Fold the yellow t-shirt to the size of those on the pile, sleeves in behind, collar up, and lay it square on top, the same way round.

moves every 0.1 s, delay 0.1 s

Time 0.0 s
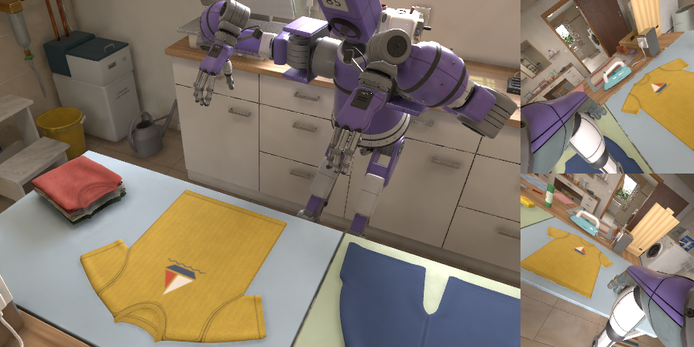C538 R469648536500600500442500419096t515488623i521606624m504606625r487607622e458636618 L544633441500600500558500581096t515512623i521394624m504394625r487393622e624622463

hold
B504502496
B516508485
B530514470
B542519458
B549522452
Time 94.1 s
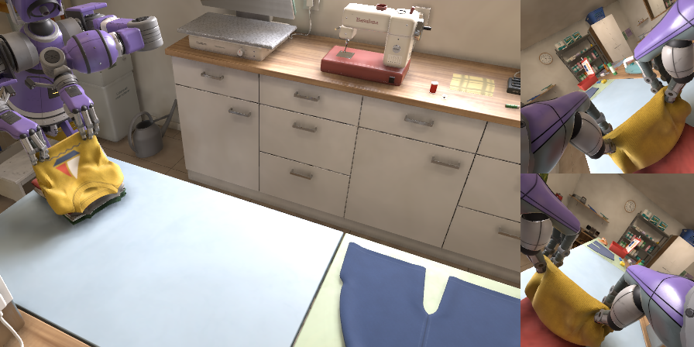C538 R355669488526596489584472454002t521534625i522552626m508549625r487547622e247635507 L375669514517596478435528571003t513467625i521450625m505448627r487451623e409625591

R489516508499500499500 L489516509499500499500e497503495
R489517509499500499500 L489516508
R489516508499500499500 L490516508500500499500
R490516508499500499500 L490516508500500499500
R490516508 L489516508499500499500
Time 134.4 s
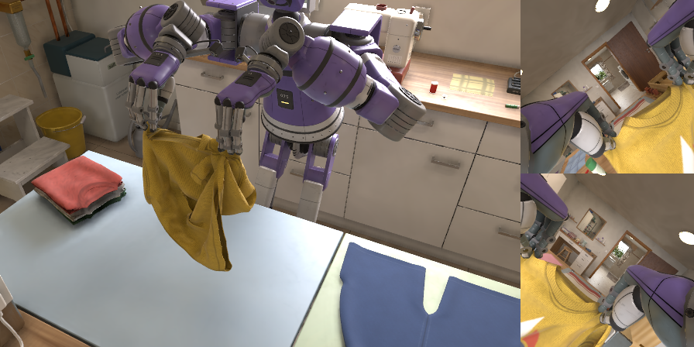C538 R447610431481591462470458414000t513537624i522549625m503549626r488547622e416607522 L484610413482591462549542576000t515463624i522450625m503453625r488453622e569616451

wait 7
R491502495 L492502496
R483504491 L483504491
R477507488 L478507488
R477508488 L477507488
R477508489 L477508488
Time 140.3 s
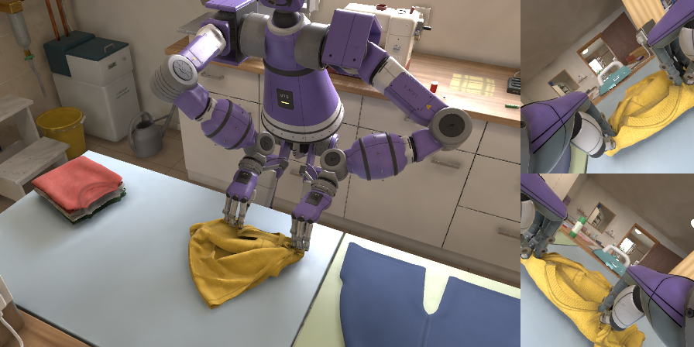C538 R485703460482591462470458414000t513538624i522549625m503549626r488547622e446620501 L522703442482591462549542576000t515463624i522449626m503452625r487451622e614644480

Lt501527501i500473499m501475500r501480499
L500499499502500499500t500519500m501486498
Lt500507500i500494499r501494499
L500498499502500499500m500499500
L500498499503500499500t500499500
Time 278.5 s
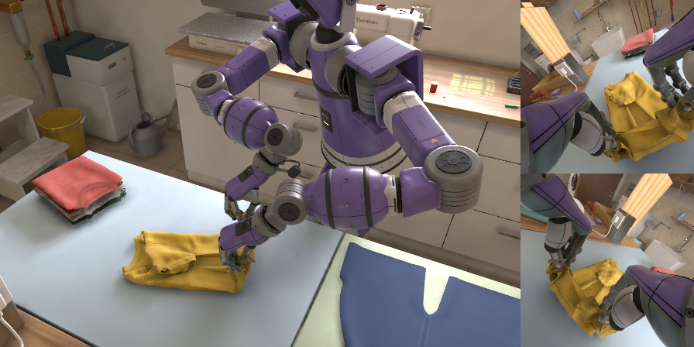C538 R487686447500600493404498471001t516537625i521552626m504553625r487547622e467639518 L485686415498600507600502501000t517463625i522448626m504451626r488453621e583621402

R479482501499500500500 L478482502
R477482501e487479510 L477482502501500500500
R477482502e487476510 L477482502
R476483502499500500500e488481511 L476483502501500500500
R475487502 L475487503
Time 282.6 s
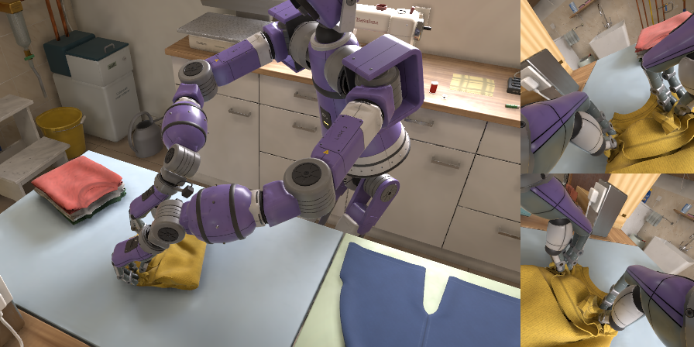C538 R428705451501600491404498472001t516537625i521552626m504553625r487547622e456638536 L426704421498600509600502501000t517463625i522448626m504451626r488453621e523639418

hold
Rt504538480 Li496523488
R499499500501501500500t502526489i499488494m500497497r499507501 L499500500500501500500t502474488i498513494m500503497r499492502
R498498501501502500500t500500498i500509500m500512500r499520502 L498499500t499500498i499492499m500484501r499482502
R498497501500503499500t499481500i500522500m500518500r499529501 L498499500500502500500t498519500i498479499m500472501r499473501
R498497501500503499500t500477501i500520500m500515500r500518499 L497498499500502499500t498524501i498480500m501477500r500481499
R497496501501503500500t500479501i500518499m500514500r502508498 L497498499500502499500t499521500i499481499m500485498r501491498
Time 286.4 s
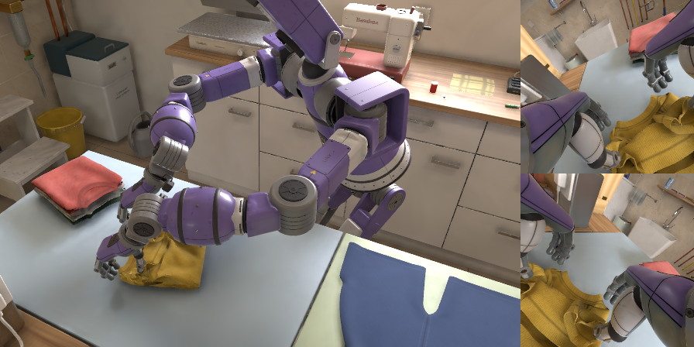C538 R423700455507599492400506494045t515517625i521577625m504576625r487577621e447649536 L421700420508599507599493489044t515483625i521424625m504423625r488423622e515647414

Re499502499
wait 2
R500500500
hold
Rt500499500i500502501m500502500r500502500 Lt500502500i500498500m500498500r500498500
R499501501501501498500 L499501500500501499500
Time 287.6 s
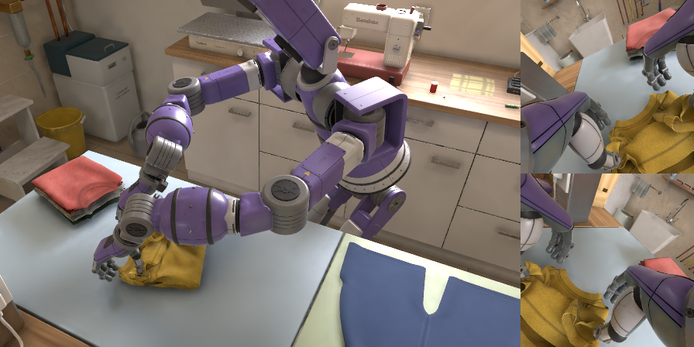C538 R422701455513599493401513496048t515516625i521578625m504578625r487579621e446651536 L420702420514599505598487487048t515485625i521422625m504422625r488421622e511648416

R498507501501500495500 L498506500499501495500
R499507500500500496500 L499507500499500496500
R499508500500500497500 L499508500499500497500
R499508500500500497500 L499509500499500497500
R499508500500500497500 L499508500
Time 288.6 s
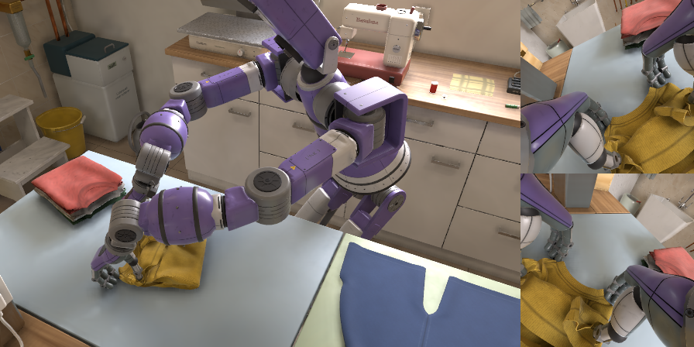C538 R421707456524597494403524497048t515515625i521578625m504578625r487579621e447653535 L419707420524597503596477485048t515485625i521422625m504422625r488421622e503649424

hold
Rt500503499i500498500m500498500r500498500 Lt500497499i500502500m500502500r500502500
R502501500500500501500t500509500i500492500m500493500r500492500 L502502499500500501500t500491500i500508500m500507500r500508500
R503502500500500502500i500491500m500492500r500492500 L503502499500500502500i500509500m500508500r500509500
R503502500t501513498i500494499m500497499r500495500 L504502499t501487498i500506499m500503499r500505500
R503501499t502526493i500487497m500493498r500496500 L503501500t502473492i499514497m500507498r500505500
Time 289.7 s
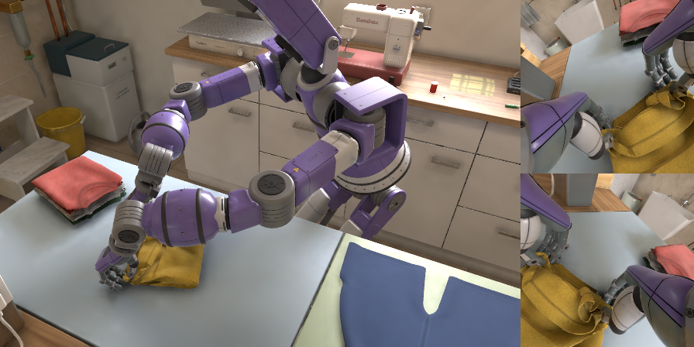C538 R424708456526596493404526497003t517545618i521562623m504563623r487565621e447654535 L422708420526596503596475485001t516454618i521436624m504439623r488435622e505650422

Rt500501501i500494499m500497500r500495500 Lt500502502i500507499r500505500
Rt499498502i500496500m500498500r500496500 Lt500504502i500506499m500500501r500504500
Rt499495502i500497500 Lt500505503i500504500
Rt499495502i500499500m500499501r500498500 Lt500505502i500502500r500502500
Rt499495502 Lt500504502
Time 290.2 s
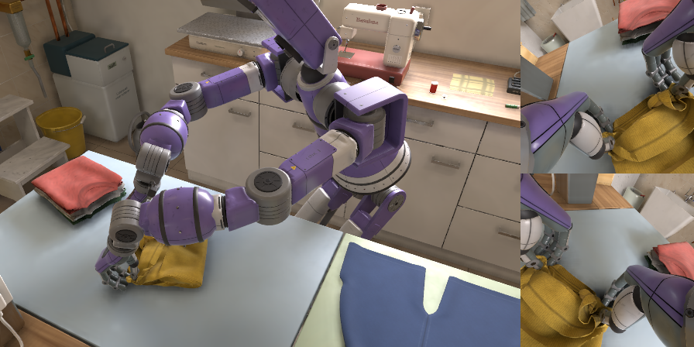C538 R424708456529596493404528497006t516540621i521560624m504562624r487559621e447654535 L422708420529596503595472485006t516460622i521440625m504439624r488441622e503649424

Rt499495502i500501501 Lt500503501m500500501r500502500
Rr500499500 Lt500503501i500499500
hold
Rr500498500
Rt500498501 Lt500502501
Rt500501500i500498499m500499500 Lt500499500i500501500m500501500
R502501500500500501500t501511497i500492498m500496499 L502501500500500501500t501488496i500507498m500504498
R503502500500500502500t503524490i499486495m501492497 L503501500t503476490i499515495m501508497r500501500
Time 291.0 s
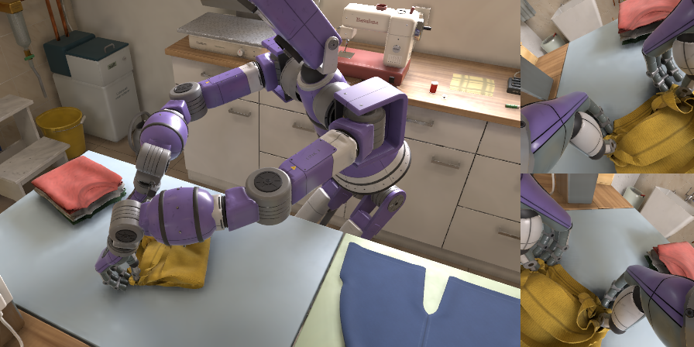C538 R424708456529596493404529497011t515535624i521561625m504561625r487556621e447654535 L422708420529596503595472485011t515465624i521439625m504439625r488444622e503649424

R503502500t504532484i499481492m501490496 L503502500500500502500t504468483i499519492m501510495
R502503500501500501500i499482492m501491496r500499500 L502502500t504473485
R502503500t504528485 L502502499i499518492r500501500
Rt504528485i500481492r500498500 Li498519492m500508497
Rt504528485m500491497 L501502500t504474486m500509497r500501500
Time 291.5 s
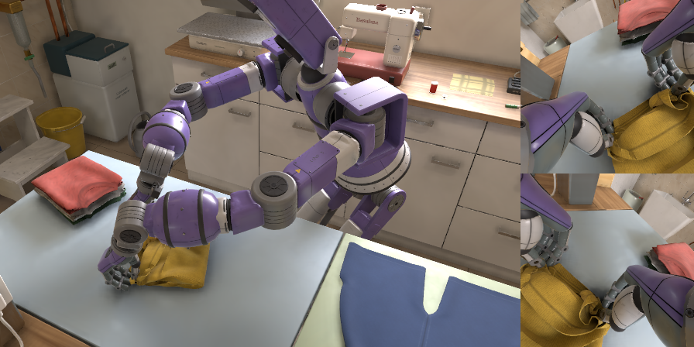C538 R425708455527596494404526497001t515542622i519558624m505557624r487555621e447654535 L423708420527596503595474485000t516455621i522442624m505443624r488445622e506650421

R501503501 Lr500501500
Rt503529485i498480491m500490496r500499500 L501502500t504474486i498520491m500509496r500502500
R501503500i498479491m500489496r500498500 Li498521491m500510495
L501502499t504474485
Lr500501500
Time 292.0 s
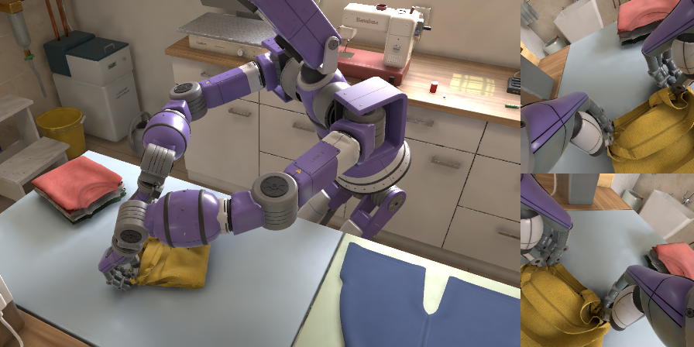C538 R426708455526596494404526497000t514544622i516558625m504557625r487553621e447654535 L423708420526596503596474485000t516455621i522442625m504444625r488447622e506650421

Rt505529484i504478490m501490495r500499500 L501502500t504473485i497521491m501509496
Ri504477490
Lr500501500
Rt504529484m502490495 Lt504479488i494512495m501510496r500502500
Lt503491495i496506498
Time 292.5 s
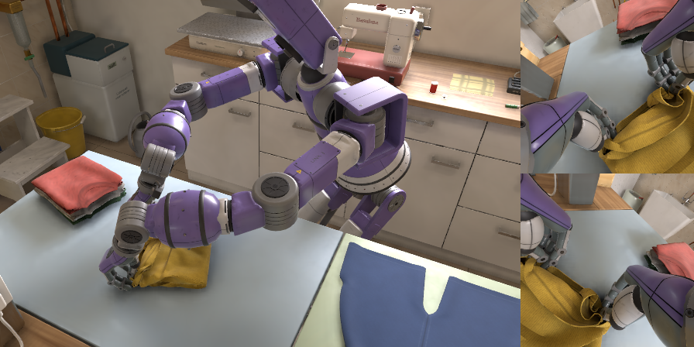C538 R426708456527596494404526497000t516544622i519558625m503556625r487551621e447654535 L424709420527596503595474485000t516439614i524455620m504449623r488448622e507650421

hold
Lt503492495i496507496m501505498r500502500
Li496509495
hold
Li496506497
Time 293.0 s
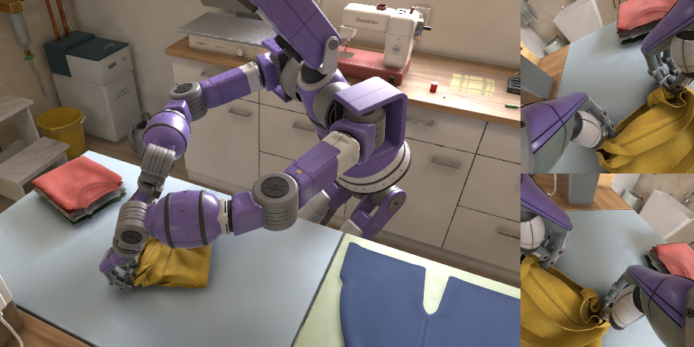C538 R426708456527596494404526497000t516544622i519558625m505556625r487551621e447654535 L424709420527596503595474485000t517436613i524456621m505451622r488451622e507650421

Li496506497
R501501500 L500499500
R501498500500500501500 L500495500i497509495
R501494500 L501492499500500501500
R501491500500500501500 L501490499i498510495
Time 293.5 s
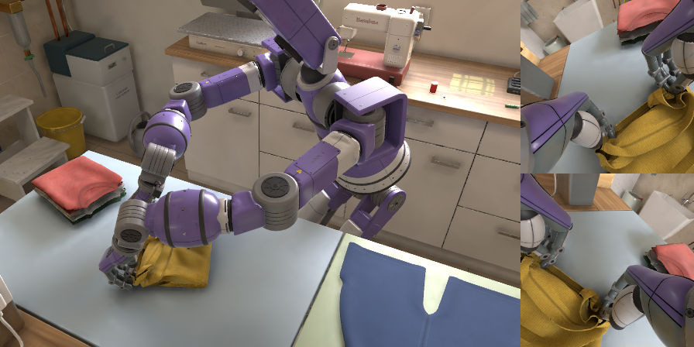C538 R426707456526596494403526497000t516544622i519558625m505556625r487551621e447654535 L424707420527596503595474485000t514436613i521455621m504451623r488451622e507650420

R502489499500500501500 L502489500500500502500t505493496
R503489500500500502500 L502488500i499510495
R504488500500500502500 L503488499500500502500e508493493
R504488500500500502500 L504488500501500503500e509492491
R504489499500500503500 L505490500501500503500
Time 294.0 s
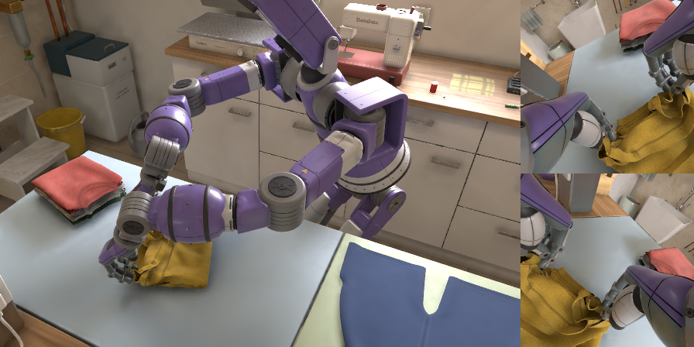C538 R427701456523597493403523497000t516544622i519559625m505556625r487551621e446651535 L425701420523597503596478485000t515436613i522455621m504451623r488451622e510647417

R505490499501500503500 L506491500501500502500t504493495
R505491500501500502500 L505491500500500502500
R505493500500500502500 L504492500500500503500
R503495500500500502500 L503495500
hold
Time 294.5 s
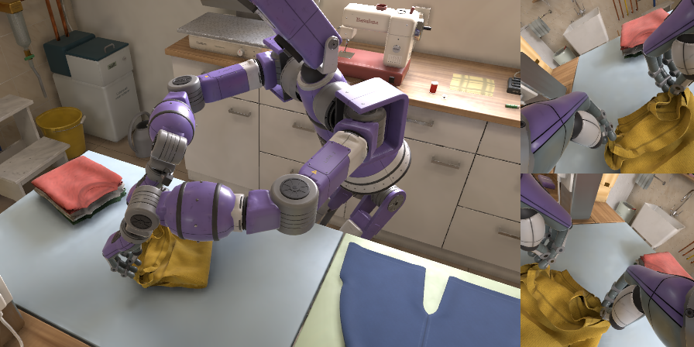C538 R430697455518598494402518497000t516544622i519559625m505556625r487551621e446649535 L427697420518598504597483485000t515436613i522455621m504451623r488451622e515645413

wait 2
L500500500
Lt502496499i498507496m500504498r500498500
Lt501503503i499503498m500501499
Lt500510507i499498500m499499501
Lt499514508i500496501m499497501
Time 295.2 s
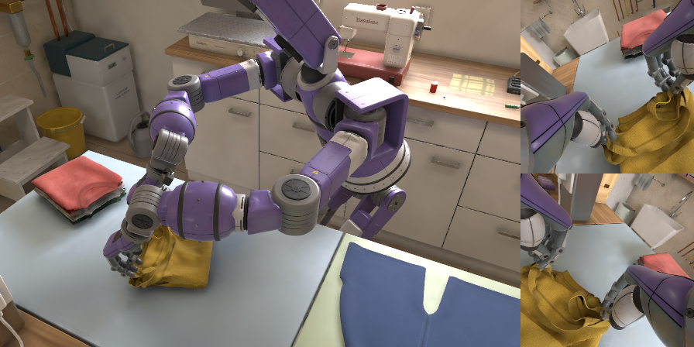C538 R430696455518598494402518497000t516544622i519559625m505556625r487551621e446648535 L427697420518598504597482485000t515436614i523455621m504451623r488449622e516645412

Lt498522510i501491501m499491502r499493501
L500501501500500501500t498536511i502478502m498479502r499482501
L499501502t496548512i502470502m499475503r500478501
L499501501500500501500t497544509i503473502m500477501r501479499
L499500502500500501500t500524501i500484500m501487500
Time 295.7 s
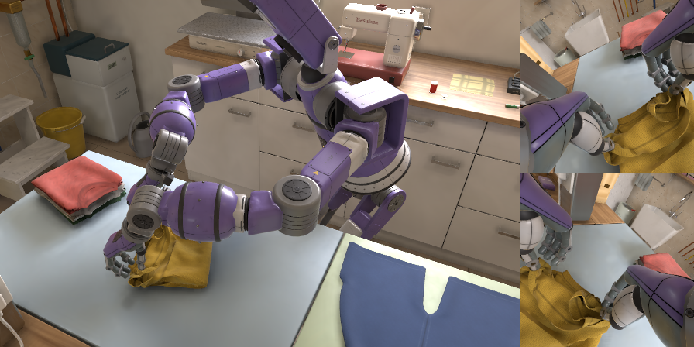C538 R430696455518598494402518497000t516544622i519559625m505556625r487551621e446648535 L427697420517598504597483485028t511472627i525429624m502429626r487430623e516645412

L500500501500500501500t502509498i498494500r500493499
L500500501500500502500i497498501
L500501501t502501499m501499500
L499501501m501500500
L499501501500500501500i499501501
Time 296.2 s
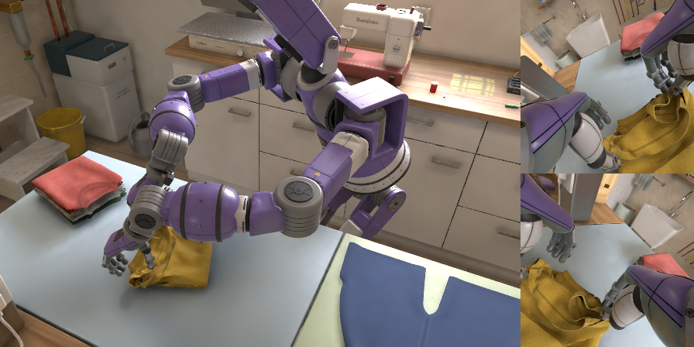C538 R430696455518598494402518497000t516544622i519559625m505556625r487551621e446648535 L427697421515599504598486485052t513487625i523420624m503420625r487420622e517646411

L499501502
L500501502500500501500
Lt501499499i499501500
L500500501500500501500
L499500501
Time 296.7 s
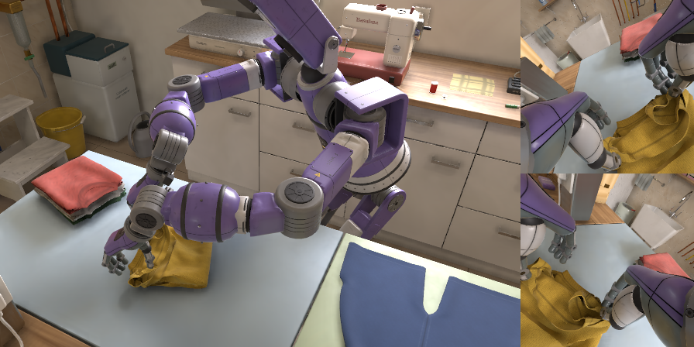C538 R430696455518598494402518497000t516544622i519559625m505556625r487551621e446648535 L427697421514599504598487485050t514486625i521421625m504420625r487420622e517646411

L499501501501500501500
L500501501501500501500
L500501501500500501500
hold
hold
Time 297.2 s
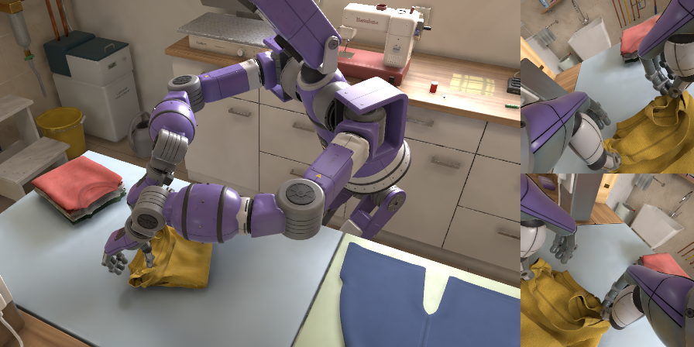C538 R430696455518598494402518497000t516544622i519559625m505556625r487551621e446648535 L426698422512599504598489485050t515485624i521421625m504420625r487420622e518646411

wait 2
L500503500500500501500
L500507500
L501510500
L500511500
L500513500500500501500
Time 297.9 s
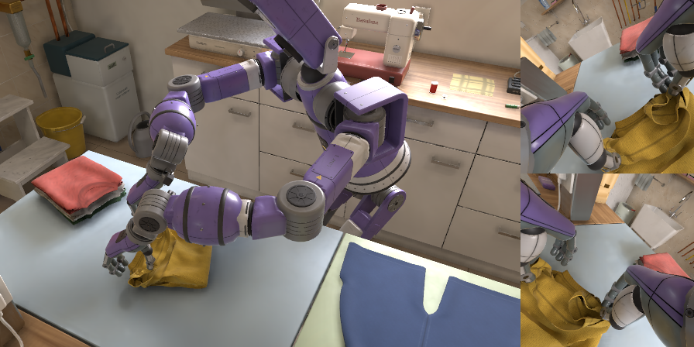C538 R430696455518598494402518497000t516544622i519559625m505556625r487551621e446648535 L426700422511599504598490485050t515485624i521421625m504420625r487420622e518648411

L500513500
L501512500500500501500
L500512500
L500511500500500501500
L500509500
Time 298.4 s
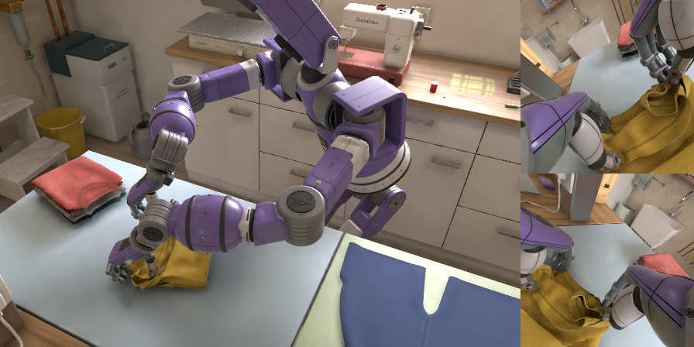C538 R430696455518598494402518497000t516544622i519559625m505556625r487551621e446648535 L426707422510599504598491485050t515485624i521421625m504420625r487420622e519651411

hold
L500505500
hold
hold
Lt500497500i500503500m500503500r500503500
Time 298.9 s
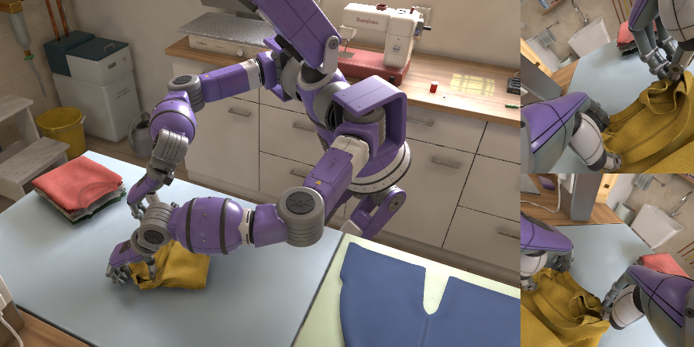C538 R430696455518598494402518497000t516544622i519559625m505556625r487551621e446648535 L426708422509599504598492485051t515487624i521421625m504420625r487420622e519652411

L501504500500500500500t500495500i500505500m500505500r500505500
L501504500500500499500m500505500r500505500
Li500505500m500505500r500505500
Lt500495500i500504500m500505500r500505500
L500504499500500499500i500504500m500505500r500505500
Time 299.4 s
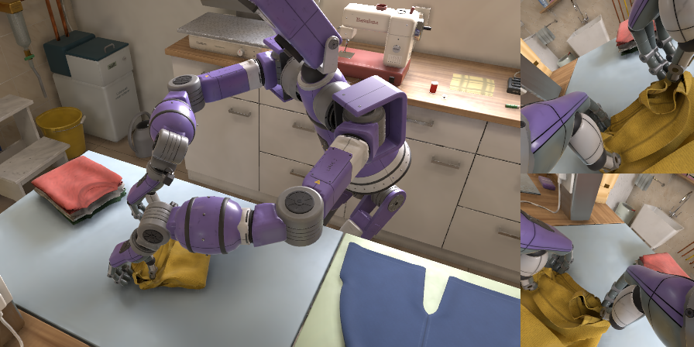C538 R430696455518598494402518497000t516544622i519559625m505556625r487551621e446648535 L426708422510599504598490485044t514485624i521427625m504426625r487427622e518652412

Li500504500m500505500r500505500
L499504499500500499500t501495500i500504500m500505500r500505500
L500504500500500499500t501494500i500505500m500505500r500505500
L500504500500500499500i500505500m500505500r500505500
L500503500500500499500t500499500i500505500m500505500r500505500
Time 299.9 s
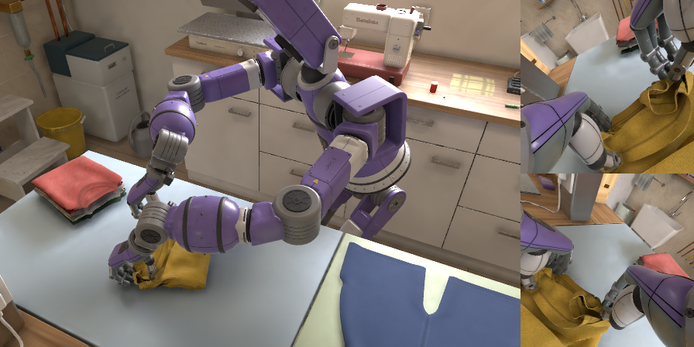C538 R430696455518598494402518497000t516544622i519559625m505556625r487551621e446648535 L426708422513599504598488485036t515484624i521433625m504434625r487435622e517652412

L500503500500500499500i500505500m500505500r500505500
L500504500500500499500i500505500m500505500r500505500
L500503500500500498500i500506500m500505500r500505500
Li500506500m500505500r500505500
L500503500500500499500i500507500m500505500r500505500
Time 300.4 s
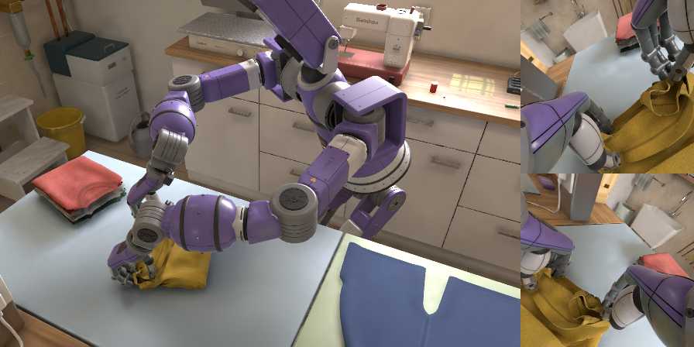C538 R430696455518598494402518497000t516544622i519559625m505556625r487551621e446648535 L426708422516599504598485485030t515485624i521439626m504442625r487442622e516651413

L500503499500500498500i500507499m500505500r500506500
L501503500500500498500i500508499m500505500r500506500
L501502500500500498500i500508499m500506500r500506500
L501502499500500498500m500506500r500505500
Lt501494500i500506499m500502500
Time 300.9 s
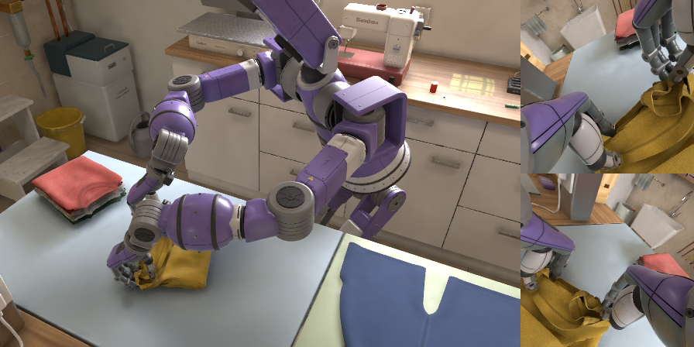C538 R430696455518598494402518497000t516544622i519559625m505556625r487551621e446648535 L426708422519598504597482485021t514485624i522447626m504450626r487451622e514651414

Lt502479497i499510496m501504497
Lt503464491i498517492m501508495
Lt504456485i497522489m501511494
Lt504460485i497522489m501510495
L500503500t504462485i498524488m501510495
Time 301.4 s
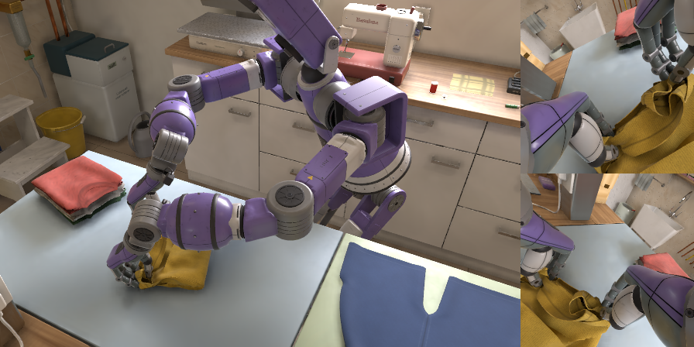C538 R430696455518598494402518497000t516544622i519559625m505556625r487551621e446648535 L427708422520598504597481485007t515474624i520451625m504454624r487453622e514651415

Lt504461484
Lt504460483
hold
L501503500t504459483
L502502500
L502501500
L502501499
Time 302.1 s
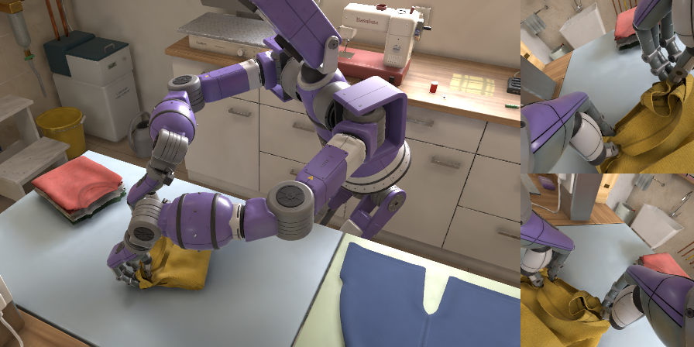C538 R430696455518598494402518497000t516544622i519559625m505556625r487551621e446648535 L427708422520598504597481485006t515473624i521452625m504454625r487453622e514651414

L502501499
L502501500
L501500500
L501500500
L501499500
